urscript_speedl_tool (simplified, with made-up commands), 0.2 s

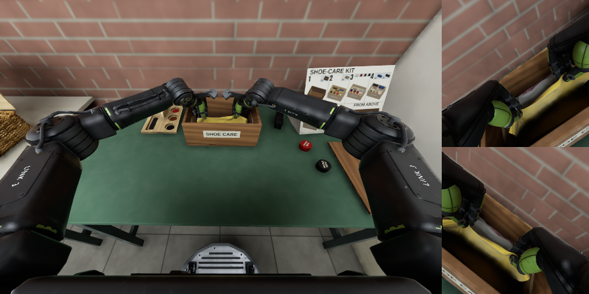R 67 411 545, -15 98 9, -13 -11 99, 0, tips 16 44 122, 20 58 125, 4 56 125, -13 52 122, -28 54 109. L -72 409 547, 16 98 10, -11 12 -99, 0, tips 15 -39 124, 21 -50 126, 4 -47 125, -13 -47 122, -28 -49 109. Base. Head 0 49. Camera 528, 0 75 66, 100 0 0

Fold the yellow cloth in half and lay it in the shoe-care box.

right: speedl(in_tool([-0.019, 0.072, 0.069, 0.02, 0.00, 0.00]), a=5)
right: rq_move(255)
right: set_thumb([0.000, 0.000, 0.000])
right: set_index([0.000, 0.000, 0.000])
right: set_middle([0.000, 0.000, 0.000])
right: set_ring([0.000, 0.000, 0.000])
right: set_little([0.000, 0.000, 0.000])
left: speedl(in_tool([-0.020, -0.073, 0.072, 0.00, 0.00, 0.00]), a=5)
left: rq_move(255)
left: set_thumb([0.000, 0.000, 0.000])
left: set_index([0.000, 0.000, 0.000])
left: set_middle([0.000, 0.000, 0.000])
left: set_ring([0.000, 0.000, 0.000])
left: set_little([0.000, 0.000, 0.000])
set_base([0.000, 0.000, 0.00])
set_head([0.00, 0.00])
